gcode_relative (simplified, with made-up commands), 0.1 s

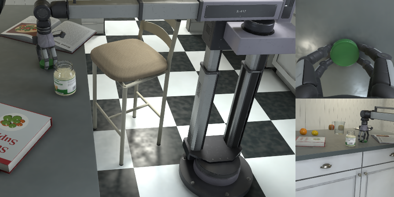R 91 -1000 17, 0 0 -100, 93 36 0, 56, tips 19 -36 146, 18 36 146, -18 36 146, -18 -36 146. Camera 1577 -889 868, -79 19 -57, 18 98 8

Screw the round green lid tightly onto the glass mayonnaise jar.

G91 G1 X-0.1 Y0.0 Z7.6 A0.0 B0.0 C0.0 S41.3
